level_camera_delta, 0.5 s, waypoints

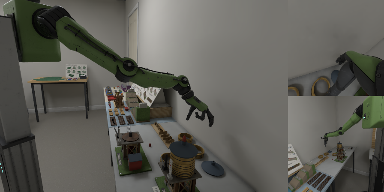R 296 329 760, 7 99 8, 84 -1 -55, 96, tips 15 -12 123, 23 105 124, 7 106 125, -10 40 66. Base. Camera 524, 1 26 97, 100 -3 0

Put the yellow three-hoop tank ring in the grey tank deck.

R500626501t501500500i500500500r500499499 B500500500
